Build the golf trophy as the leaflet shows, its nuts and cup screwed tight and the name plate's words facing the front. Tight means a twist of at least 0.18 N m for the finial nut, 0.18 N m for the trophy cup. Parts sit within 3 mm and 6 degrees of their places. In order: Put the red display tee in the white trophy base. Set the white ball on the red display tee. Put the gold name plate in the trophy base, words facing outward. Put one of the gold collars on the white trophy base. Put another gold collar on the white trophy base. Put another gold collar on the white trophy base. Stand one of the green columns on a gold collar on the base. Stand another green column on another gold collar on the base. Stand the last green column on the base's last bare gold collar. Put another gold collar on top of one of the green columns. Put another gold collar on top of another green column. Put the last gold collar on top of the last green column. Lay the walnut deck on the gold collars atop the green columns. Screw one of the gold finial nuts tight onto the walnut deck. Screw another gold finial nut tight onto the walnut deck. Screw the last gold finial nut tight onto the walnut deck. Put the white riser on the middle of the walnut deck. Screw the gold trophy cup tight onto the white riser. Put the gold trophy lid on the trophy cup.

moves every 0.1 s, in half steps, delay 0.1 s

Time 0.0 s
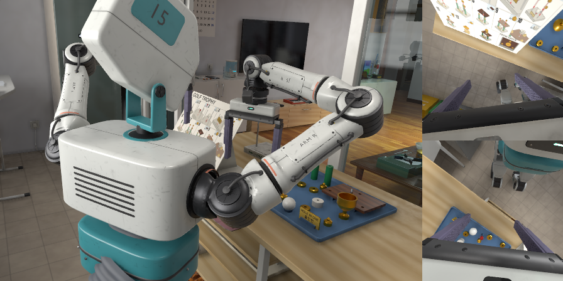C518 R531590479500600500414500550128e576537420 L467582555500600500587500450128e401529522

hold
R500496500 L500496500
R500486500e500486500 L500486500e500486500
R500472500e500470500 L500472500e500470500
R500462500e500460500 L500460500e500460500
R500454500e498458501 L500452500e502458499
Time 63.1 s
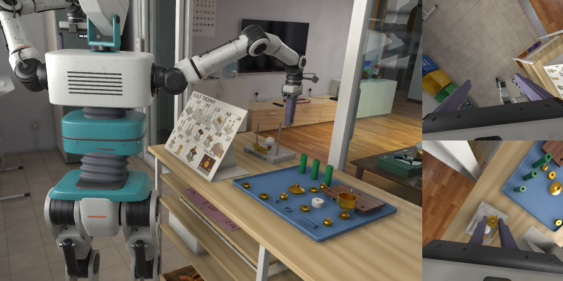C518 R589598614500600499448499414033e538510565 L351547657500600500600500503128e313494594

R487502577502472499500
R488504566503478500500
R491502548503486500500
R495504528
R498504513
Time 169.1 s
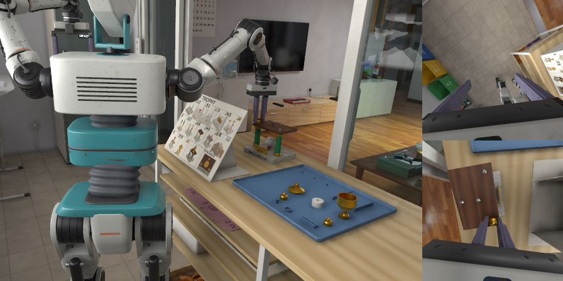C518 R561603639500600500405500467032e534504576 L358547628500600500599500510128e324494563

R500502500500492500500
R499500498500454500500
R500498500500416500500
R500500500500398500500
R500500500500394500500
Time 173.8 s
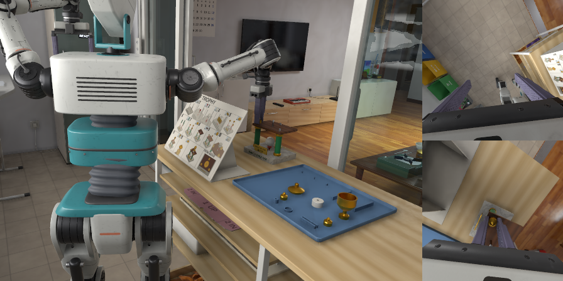C518 R560604639500600500560500580024e550520566 L358547628500600500599500510128e324494562

R500504500498606501500
R499504498500606500500
R499504498500606500500
R499504498498606501500
R499504498498606501500
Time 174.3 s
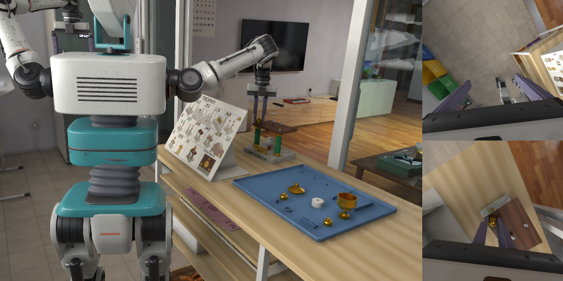C518 R561604639500600501600500491024e548517567 L358547628500600500599500510128e324494563

R499504498498606501500e492490507
R499504498498606501500
R499504498498606501500
R499504498498606501500
R499504498500606500500
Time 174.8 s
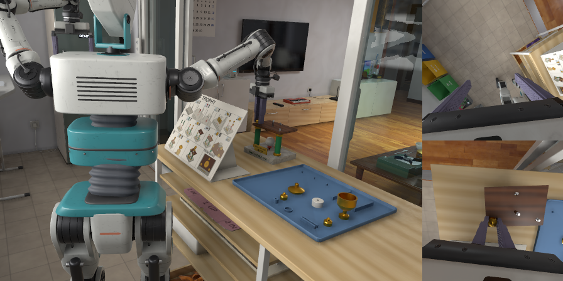C518 R561604639500600500535500406024e544513570 L358547628500600500599500510128e324494562

R499504498500606500500
R499504498498606501500
R499504498498606501500
R497504500500606500500
R497504500498604501500
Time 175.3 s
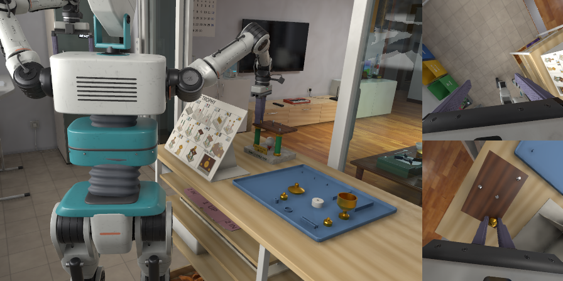C518 R561604639500600500438500421024e539508573 L358547628500600500599500510128e323494563

R500504500498598501500
R500504500500560500500
R500504500500520500500
hold
hold
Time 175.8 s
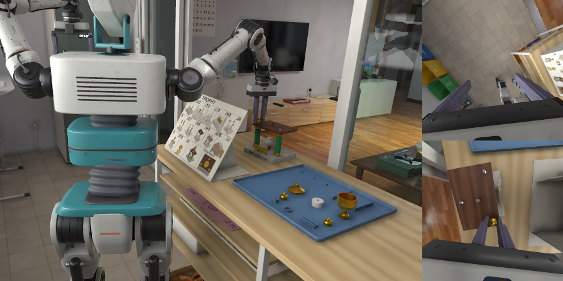C518 R561604639500600500405500468024e534505576 L358547628500600500599500510128e323494563

R500504500498498501510
hold
hold
hold
R498500501500492500500
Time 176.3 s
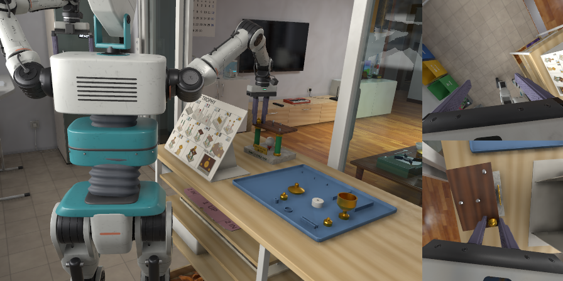C518 R561604639500600500405499468034e534505576 L358547628500600500599500510128e323494562

R498498501502454499500
R500500500500414500500
R500500500500398500500
R500500500500394500500
R500498500500394500500
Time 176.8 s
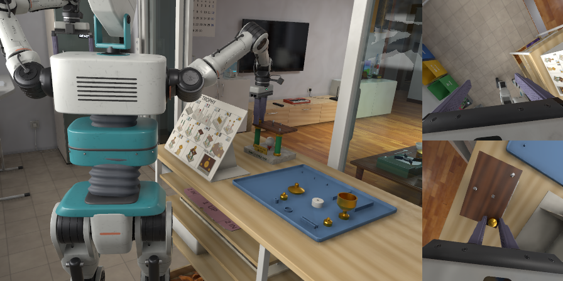C518 R560604639500600500444500417034e538507574 L358547628500600500599500510128e323494562

R500498500500394500500
R500500500501394502500
R500500500501394502500
R501500502502394499500
R500500500502394499500
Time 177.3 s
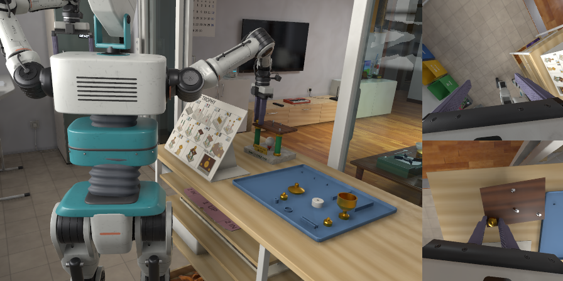C518 R561604639500600500542500409034e544512570 L358547628500600500599500510128e323494563

R500500500500394500500
R500500500500394500500
R500500500500396500500
R500500500500396500500
R500500500500394500500
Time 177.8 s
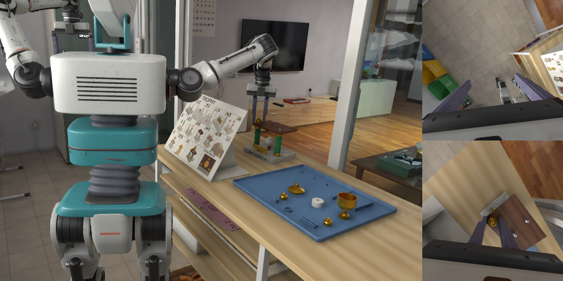C518 R561604639500600500599500488034e547516568 L358547628500600500599500510128e323494563

R500500500500394500500
R500500500500394500500e510520494
R500500500500394500500
R500500500500394500500
R500498500500394500500
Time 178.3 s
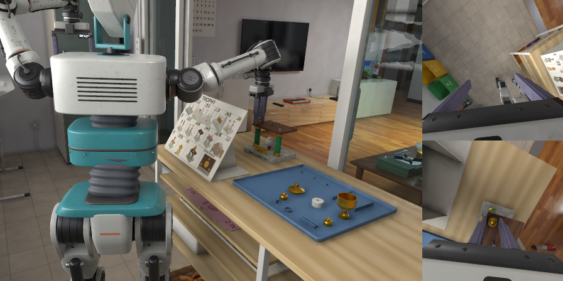C518 R561604639500600500562500579034e550521566 L358547628500600500599500510128e324494562

R500498500500394500500
R499500498500394500500
R500500500500394500500
R500500500500394500500
R500500500500394500500
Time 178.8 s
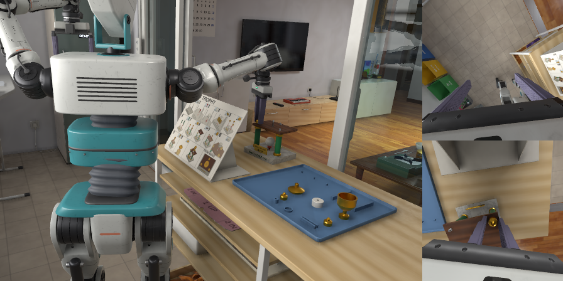C518 R561604639500600500465500594034e551523566 L358547628500600500599500510128e324494562

R500500500500402500500
R500500500500440500500
R500500500500480500500
hold
R500500500500500500483
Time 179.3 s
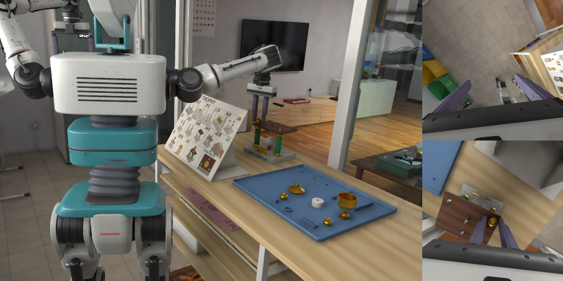C518 R561603639500600500419500559034e552525565 L358547628500600500599500510128e324494562

hold
hold
hold
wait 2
R500500500500508500500
R500500500500546500500e502502499
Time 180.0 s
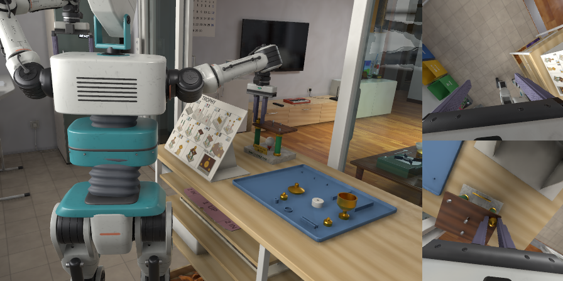C518 R560603639500600500419500559025e552525565 L358547628500600500599500510128e324494562

R500502500500586500500
R500502500500602500500
R500502500500606500500
R500502500500606500500
R500504500498606501500
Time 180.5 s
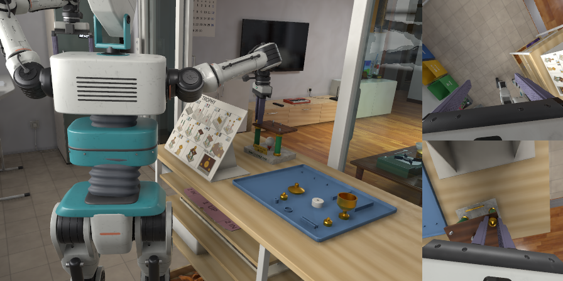C518 R560604639500600500482500598025e551523566 L358547628500600500599500510128e324494563

R500504500498606501500e497496503
R502504499500606500500
R502504499500606500500
R500504500498606501500
R500504500498606501500
